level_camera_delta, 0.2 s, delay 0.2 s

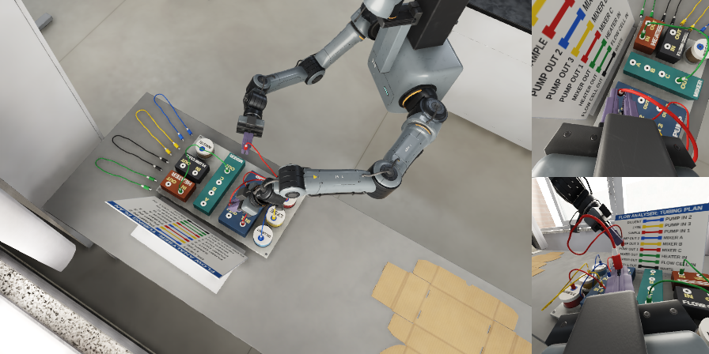R -17 1318 721, -17 0 -99, -98 -8 17, 4. L -50 1307 503, -58 81 8, 29 11 95, 12. Base. Camera 2249, 4 91 42, 100 -4 0

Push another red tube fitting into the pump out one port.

R487508505499500492496 L490567510512485496488
